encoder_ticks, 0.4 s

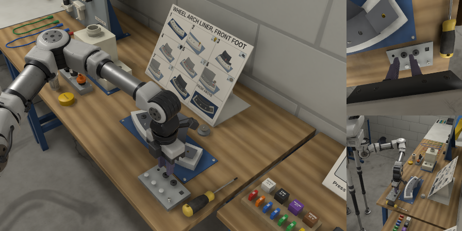R joints -18 99 94 120 85 82 102, 558 -279 61, 1 0 -100, -39 -92 0, 27. Torso joints 647. Base. Camera 1 -598 814, 67 35 -66, 46 -89 0
1840,3174,3120,3410,3010,2982,3209,27,647,0,0,2048

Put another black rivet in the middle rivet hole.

1840,3167,3129,3410,3019,2977,3209,27,647,0,0,2048
